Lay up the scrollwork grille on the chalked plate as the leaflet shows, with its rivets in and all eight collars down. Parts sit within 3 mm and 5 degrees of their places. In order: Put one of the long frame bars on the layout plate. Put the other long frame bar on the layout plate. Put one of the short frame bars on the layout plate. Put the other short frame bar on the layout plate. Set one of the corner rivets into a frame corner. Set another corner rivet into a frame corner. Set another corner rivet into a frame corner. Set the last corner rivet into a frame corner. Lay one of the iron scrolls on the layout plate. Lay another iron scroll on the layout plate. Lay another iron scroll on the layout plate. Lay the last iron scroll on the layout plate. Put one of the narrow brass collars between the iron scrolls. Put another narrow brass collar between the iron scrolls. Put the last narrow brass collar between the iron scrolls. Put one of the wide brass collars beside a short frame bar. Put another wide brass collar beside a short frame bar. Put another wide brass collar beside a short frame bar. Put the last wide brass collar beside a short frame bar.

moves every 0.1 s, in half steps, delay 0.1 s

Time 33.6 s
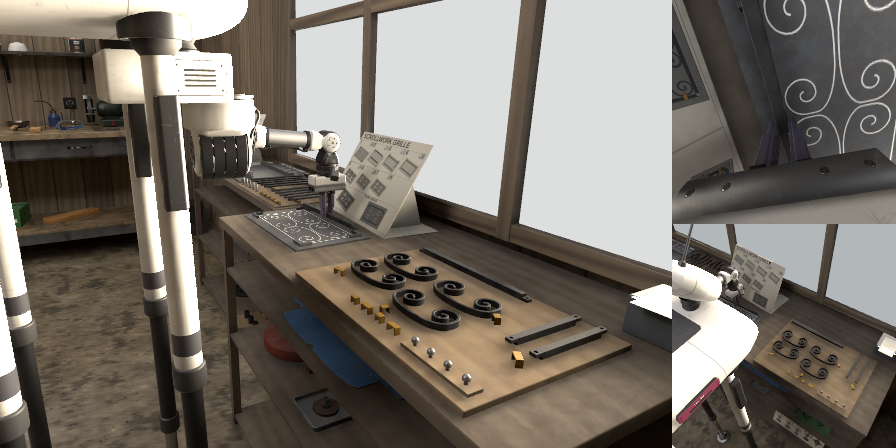C516 R495601621499600498412498452014e419532574

R496508505
R495502507
R496500506
R500502504502500499500
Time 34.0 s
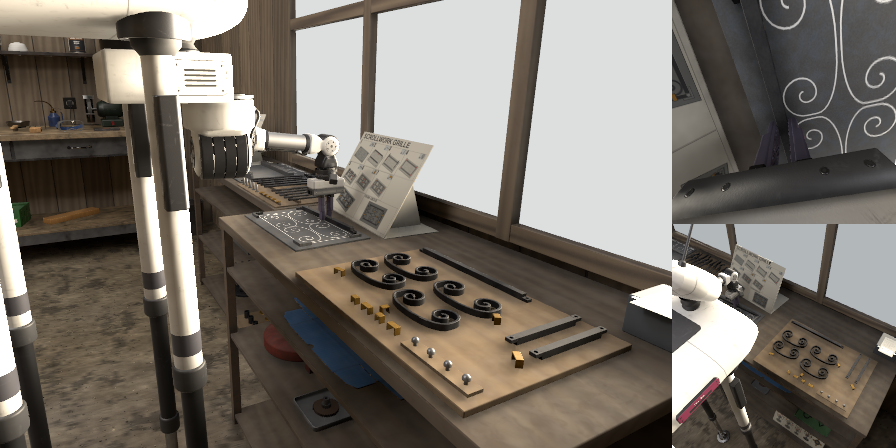C516 R495603622499600498412498452014e419534574

R504504503503500501500
R507502501503500501500
R507500501
hold
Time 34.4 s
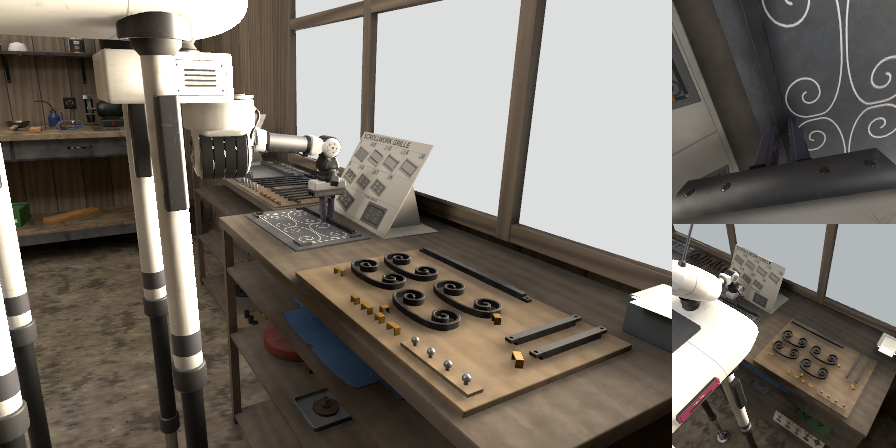C516 R495604622499600499412499452014e419534574

R503500501
R500502500
hold
hold
